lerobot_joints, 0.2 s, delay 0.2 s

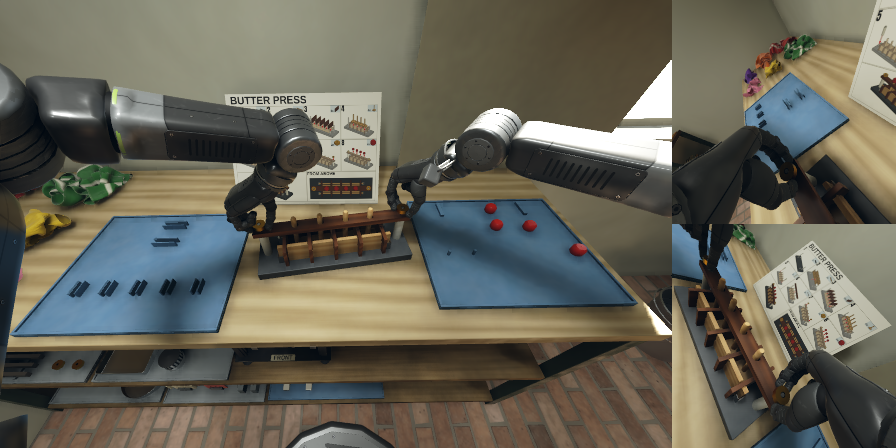R joints 112 37 -103 92 93 -49 11, 580 -94 121, 0 -1 -100, 71 70 -1, 22, tips 15 28 125, 24 65 126, 7 65 125, -10 40 65, -21 39 59. L joints 124 25 -120 95 97 -105 155, 502 212 122, 0 0 -100, 9 -100 0, 22, tips 15 -28 125, 24 -65 126, 6 -64 126, -9 -40 66, -21 -39 59. Torso joints 192. Base. Head 6 37. Camera 154 8 497, 69 8 -72, 10 -99 -2
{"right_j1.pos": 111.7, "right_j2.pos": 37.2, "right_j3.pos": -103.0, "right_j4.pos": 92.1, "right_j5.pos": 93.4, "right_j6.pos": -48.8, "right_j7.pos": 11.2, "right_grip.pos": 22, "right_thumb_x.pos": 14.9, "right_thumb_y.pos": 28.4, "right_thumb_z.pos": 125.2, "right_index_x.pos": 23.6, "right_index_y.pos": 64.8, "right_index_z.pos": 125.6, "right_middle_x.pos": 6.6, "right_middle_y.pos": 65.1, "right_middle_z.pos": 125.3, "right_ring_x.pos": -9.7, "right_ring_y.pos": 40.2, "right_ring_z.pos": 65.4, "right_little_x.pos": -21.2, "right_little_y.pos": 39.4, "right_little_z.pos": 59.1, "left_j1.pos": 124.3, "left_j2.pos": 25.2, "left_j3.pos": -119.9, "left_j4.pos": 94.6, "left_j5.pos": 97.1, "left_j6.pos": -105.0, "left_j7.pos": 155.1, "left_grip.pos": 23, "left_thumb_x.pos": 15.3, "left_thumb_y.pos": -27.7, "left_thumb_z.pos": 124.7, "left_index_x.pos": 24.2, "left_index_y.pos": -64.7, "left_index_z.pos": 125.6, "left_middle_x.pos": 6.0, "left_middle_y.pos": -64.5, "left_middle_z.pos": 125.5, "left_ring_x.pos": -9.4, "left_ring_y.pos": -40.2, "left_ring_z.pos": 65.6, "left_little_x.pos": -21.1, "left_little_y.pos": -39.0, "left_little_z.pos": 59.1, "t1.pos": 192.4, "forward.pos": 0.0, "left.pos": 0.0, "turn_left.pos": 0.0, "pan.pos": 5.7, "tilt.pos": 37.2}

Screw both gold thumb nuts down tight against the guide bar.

{"right_j1.pos": 105.7, "right_j2.pos": 37.3, "right_j3.pos": -94.5, "right_j4.pos": 85.8, "right_j5.pos": 104.8, "right_j6.pos": -54.1, "right_j7.pos": -15.3, "right_grip.pos": 4, "right_thumb_x.pos": 16.0, "right_thumb_y.pos": 43.8, "right_thumb_z.pos": 120.3, "right_index_x.pos": 23.2, "right_index_y.pos": 57.7, "right_index_z.pos": 123.1, "right_middle_x.pos": 6.3, "right_middle_y.pos": 59.7, "right_middle_z.pos": 123.4, "right_ring_x.pos": -9.7, "right_ring_y.pos": 40.4, "right_ring_z.pos": 62.6, "right_little_x.pos": -21.1, "right_little_y.pos": 39.5, "right_little_z.pos": 56.3, "left_j1.pos": 124.5, "left_j2.pos": 22.3, "left_j3.pos": -122.3, "left_j4.pos": 87.4, "left_j5.pos": 106.4, "left_j6.pos": -106.8, "left_j7.pos": 164.5, "left_grip.pos": 5, "left_thumb_x.pos": 16.7, "left_thumb_y.pos": -41.2, "left_thumb_z.pos": 120.9, "left_index_x.pos": 22.5, "left_index_y.pos": -58.2, "left_index_z.pos": 123.8, "left_middle_x.pos": 6.0, "left_middle_y.pos": -57.9, "left_middle_z.pos": 122.8, "left_ring_x.pos": -9.4, "left_ring_y.pos": -40.3, "left_ring_z.pos": 63.0, "left_little_x.pos": -20.9, "left_little_y.pos": -38.9, "left_little_z.pos": 57.4, "t1.pos": 191.6, "forward.pos": 0.0, "left.pos": 0.0, "turn_left.pos": 0.0, "pan.pos": 5.7, "tilt.pos": 37.2}
